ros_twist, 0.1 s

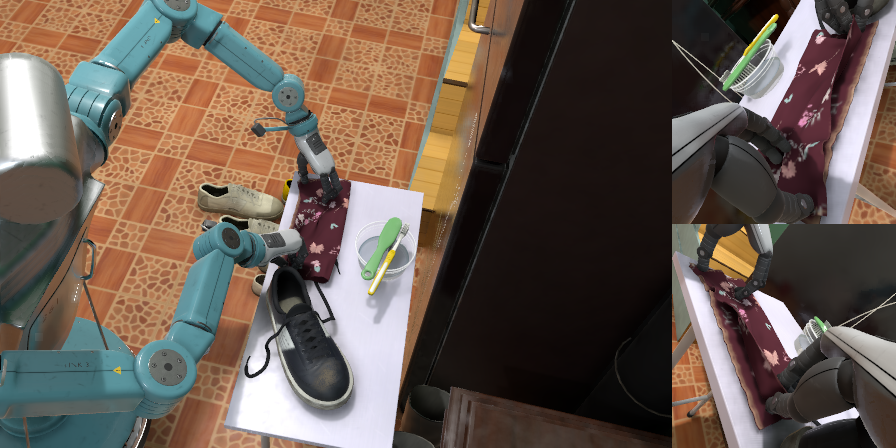R 508 267 621, 19 15 -97, 74 62 24, 0, tips 15 40 125, 22 49 125, 6 49 126. L 508 479 616, 0 0 -100, -85 52 0, 51, tips 15 -15 124, 21 -83 126, 4 -79 125. Camera 698 -523 1807, -8 61 -79, 97 22 6

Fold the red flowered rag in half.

right_twist: {linear: {x: 0.000, y: 0.000, z: 0.000}, angular: {x: 0.00, y: 0.00, z: 0.00}}
right_gripper: {position: 0.000}
right_thumb: {thumb_x: 0.000, thumb_y: 0.000, thumb_z: 0.000}
right_index: {index_x: 0.000, index_y: 0.000, index_z: 0.000}
right_middle: {middle_x: 0.000, middle_y: 0.000, middle_z: 0.000}
left_twist: {linear: {x: 0.007, y: 0.020, z: -0.002}, angular: {x: 0.00, y: 0.00, z: 0.00}}
left_gripper: {position: 0.054}
left_thumb: {thumb_x: 0.000, thumb_y: 0.000, thumb_z: 0.000}
left_index: {index_x: 0.000, index_y: 0.000, index_z: 0.000}
left_middle: {middle_x: 0.000, middle_y: 0.000, middle_z: 0.000}
